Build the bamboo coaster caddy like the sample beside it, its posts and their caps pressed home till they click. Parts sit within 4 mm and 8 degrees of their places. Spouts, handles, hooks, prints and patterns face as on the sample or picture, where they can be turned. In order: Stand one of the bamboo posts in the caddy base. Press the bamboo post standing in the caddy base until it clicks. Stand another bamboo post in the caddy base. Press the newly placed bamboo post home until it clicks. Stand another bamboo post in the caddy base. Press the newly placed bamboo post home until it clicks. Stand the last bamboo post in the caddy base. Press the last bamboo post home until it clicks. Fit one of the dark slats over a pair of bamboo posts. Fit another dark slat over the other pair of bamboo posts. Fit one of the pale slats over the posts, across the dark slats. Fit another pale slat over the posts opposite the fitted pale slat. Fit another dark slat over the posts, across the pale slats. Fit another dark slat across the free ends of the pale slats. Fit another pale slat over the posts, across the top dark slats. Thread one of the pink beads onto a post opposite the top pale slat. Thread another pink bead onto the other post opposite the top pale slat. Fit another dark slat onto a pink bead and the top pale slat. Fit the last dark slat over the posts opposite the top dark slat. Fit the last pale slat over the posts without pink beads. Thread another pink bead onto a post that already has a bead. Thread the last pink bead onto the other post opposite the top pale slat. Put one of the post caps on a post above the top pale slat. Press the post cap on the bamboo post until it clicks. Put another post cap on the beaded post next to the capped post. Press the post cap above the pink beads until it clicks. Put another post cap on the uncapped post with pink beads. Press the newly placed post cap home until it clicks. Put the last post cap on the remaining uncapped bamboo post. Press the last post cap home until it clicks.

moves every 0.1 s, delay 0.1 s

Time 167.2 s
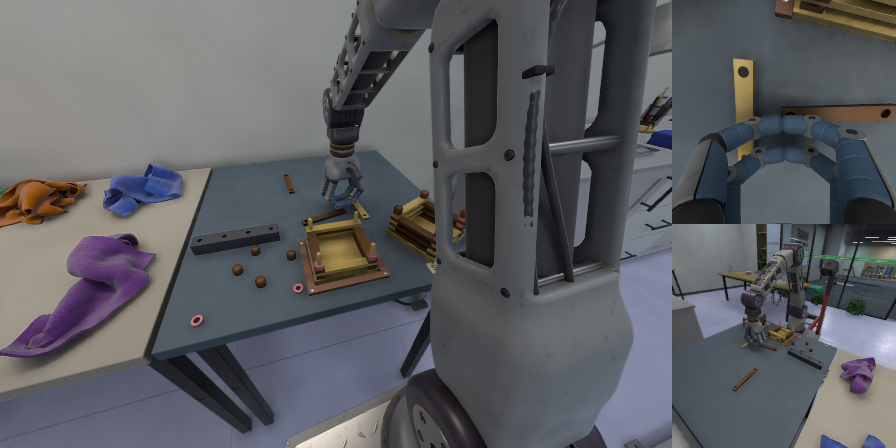C539 R501586380500600500411500455000t518493630i518505630m482506631r482495631e524477302 E480539

hold
hold
R499498500500505500500t500503498m500493496r500507496
R499496500500511500500t500497500i500501499m500501498r500499498
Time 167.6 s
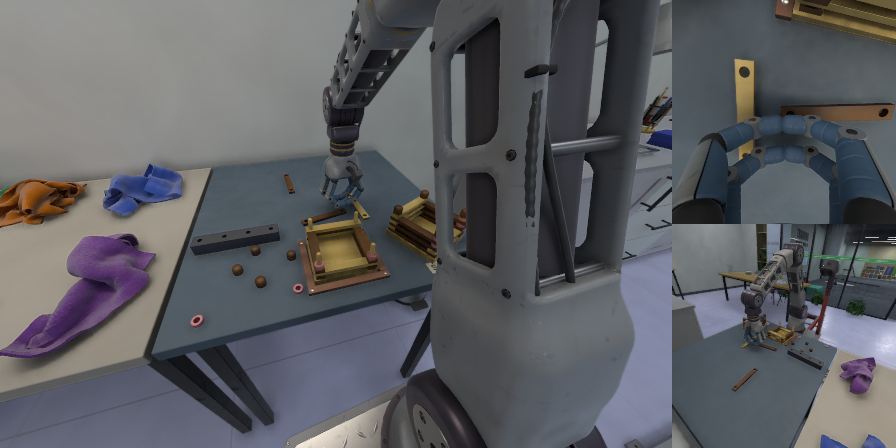C539 R501585380500600500409500458000t518493630i518505630m482506631r482495631e524477302 E480539

R498495499501516500500t500486502i500515501m500514500r500486500
R497495498500518500500t500479501i500524501m500523500r500477500
R496495496500518500500t500481500i500522501r500478500
R496497495500518500500t500490499r500486500
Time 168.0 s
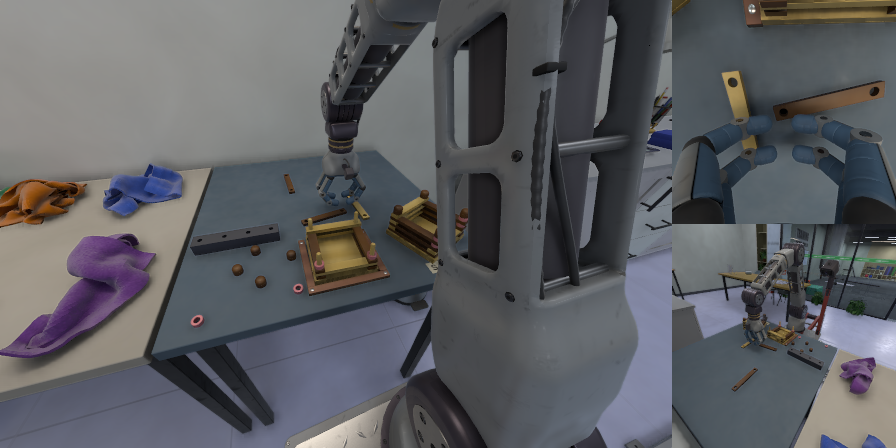C539 R500583380500600500402500482033t518474632i518524631m482524631r482476631e524476300 E480539

R496499495500518500500
R495500496500518500500
R495500495500517500500r500501500
R495501495500517500500r500501500
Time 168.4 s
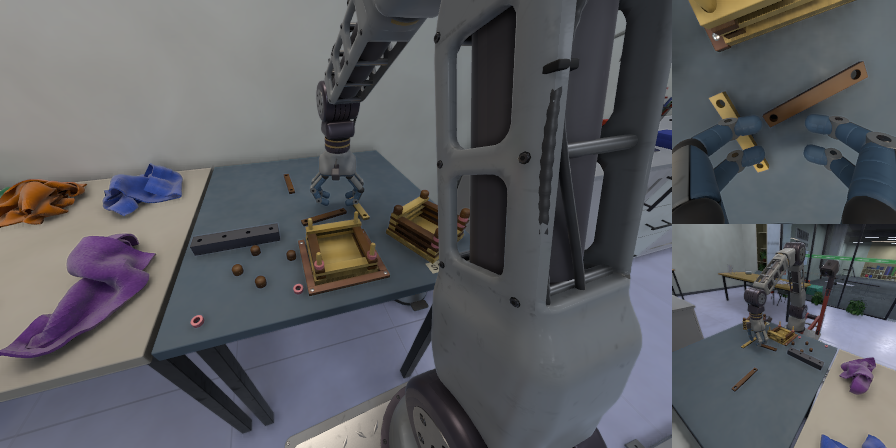C539 R498583378500600500400500506042t518471631i518529631m482529631r482471631e523475299 E480539

R495501495500518500500i500499500
R495501495500518500500m500499500
R495501495500518500500
R495501496500518500500
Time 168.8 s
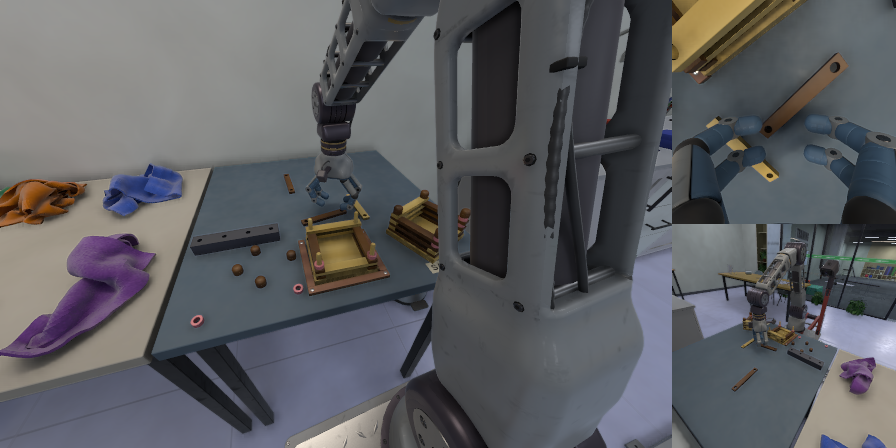C539 R495583375500600500407500535041t518471631i518528631m482529631r482472631e523475297 E480539

R495501496500518500500
R495501495500518500500
R495501495500517501500
R495501495500517501500
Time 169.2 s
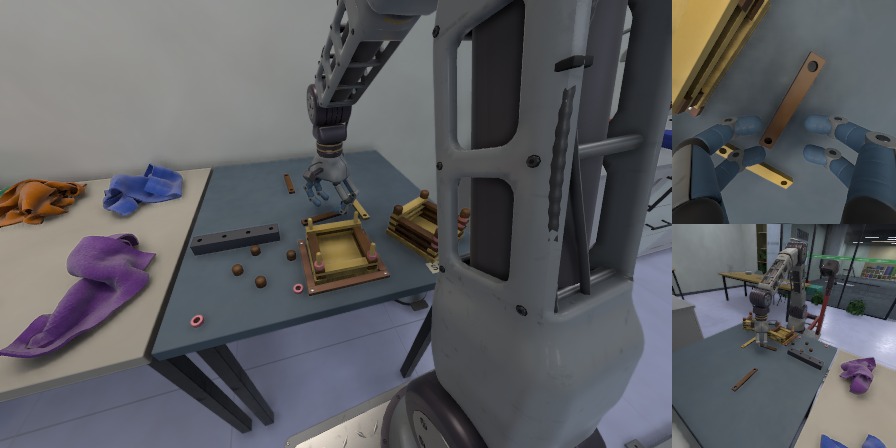C539 R493584373500600500418500557041t518471631i518528631m482528631r482472631e522475297 E480539

R495501495500518500500
R495501495500518500500
R495501496500518500500
R495501496500517500500
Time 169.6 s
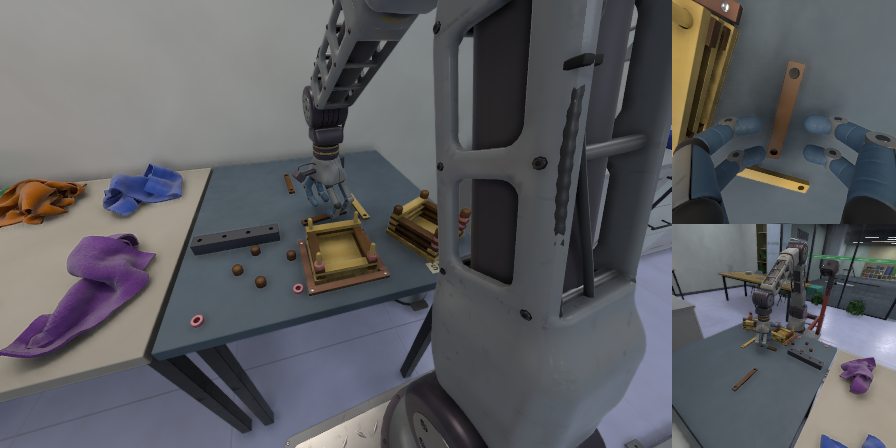C539 R491584371500600500436500577041t518471631i518528631m482528631r482472631e522474295 E480539

R495501496500516500500
R496501496500513500500
R498500498500508500500
hold
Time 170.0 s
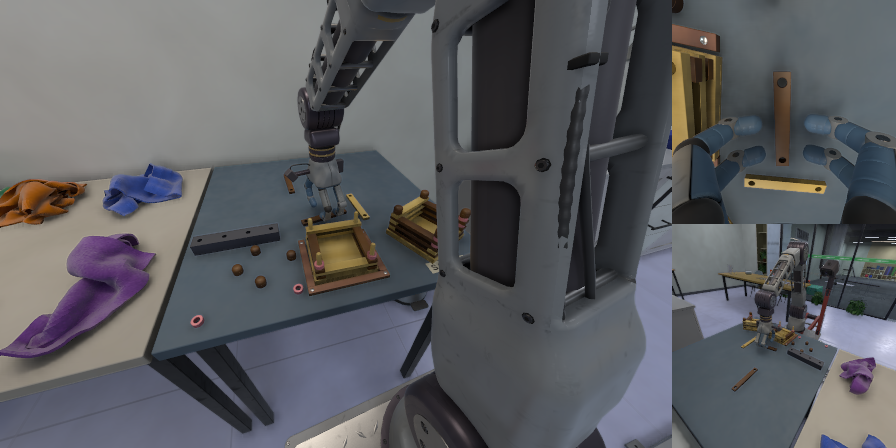C539 R489585370500600500454500589041t518471631i518528631m482528631r482472631e521474295 E480539

R500500500
hold
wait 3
R500508499t500504500i500496500m500496500r500504500
R500516498t500505500i500495500m500495500r500505500
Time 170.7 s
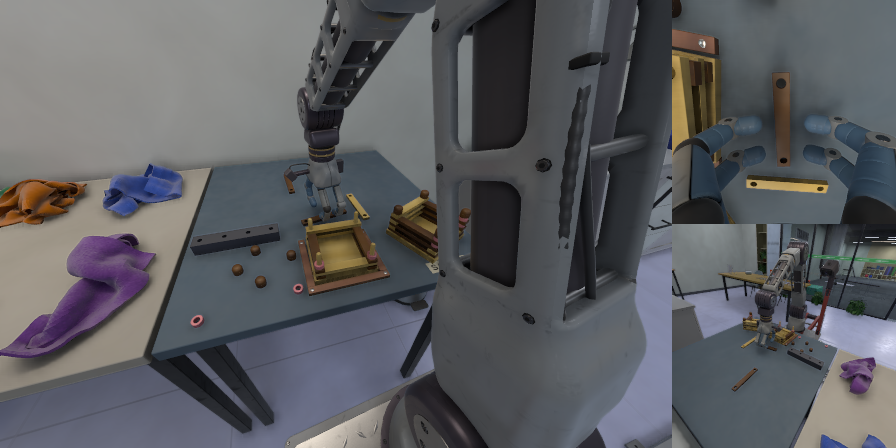C539 R489585370500600500455500589041t518471631i518528631m482528631r482472631e521474295 E480539

R500517499t500505500i500495500m500495500r500505500
R500512500t500503500i500495500m500495500r500505500
R500507500t500502500i500495500m500495500r500505500
R500503500t500502500i500495500m500495500r500505500
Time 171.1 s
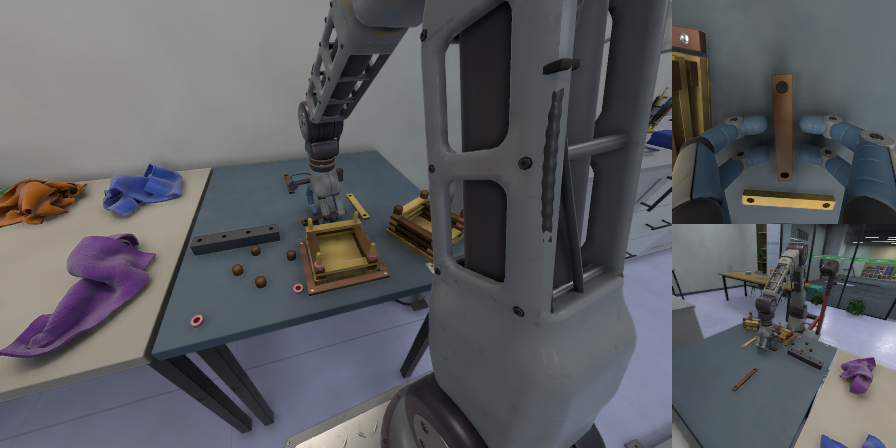C539 R489591369500600500455500589031t518476631i518523631m482523631r482477631e520475297 E480539

Rt500503500i500495500m500495500r500505500
Rt500503500i500495500m500495500r500505500
Rt500504500i500495500m500495500r500505500
Rt500504500i500495500m500495500r500505500
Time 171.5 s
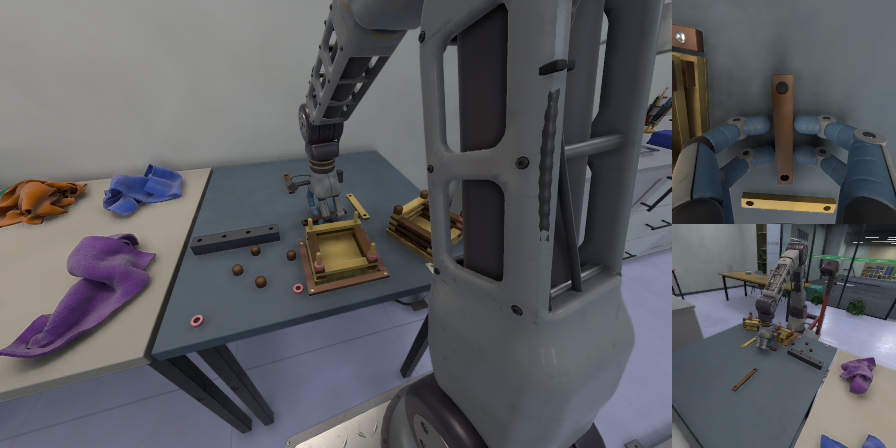C539 R489591369500600500455500589022t518479630i518517630m482517630r482483630e520475297 E480539

Rt500504500i500495500m500501500r500499500
Rt500499500i500499500m500499500r500501500
Rt500501499i500496498m500495498r500505498
Rt500504497i500492495m500490495r500510495
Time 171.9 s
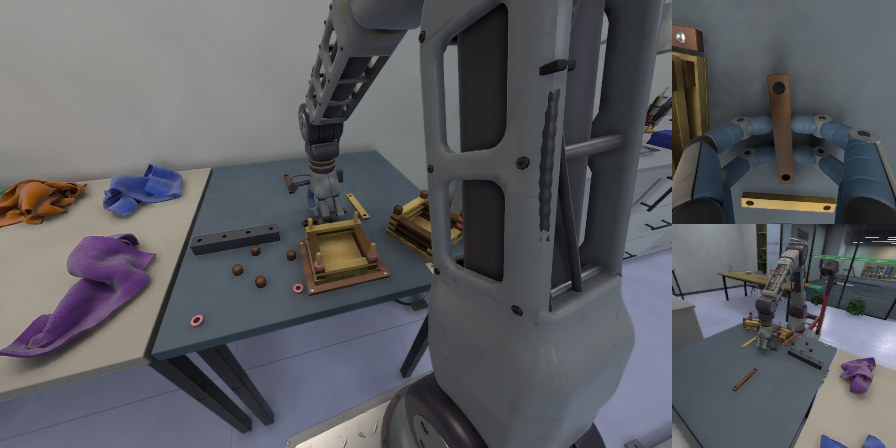C539 R489591369500600500455500589016t518482631i518514631m482516631r482483631e520475297 E480539

R500500499t500507496i500490494m500489494r500512494
R500493500t500506497i500491495m500490495r500511495
R500484500
R500472500
